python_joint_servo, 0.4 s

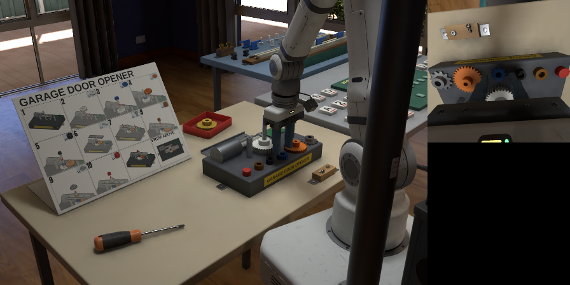R joints 6 11 135 0 34 -21, 411 -37 85, 1 0 -100, -25 97 0, 40. Torso joints 398. Base. Camera -491 636 645, 80 -41 -44, -47 -88 -3
arm.servo_j([0.109, 0.192, 2.356, 0.008, 0.588, -0.374])
arm.gripper.move(0.040)
torso.move(0.398)
base.move(0.000, 0.000, 0.000)

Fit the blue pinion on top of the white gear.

arm.servo_j([0.112, 0.239, 2.372, 0.009, 0.525, -0.378])
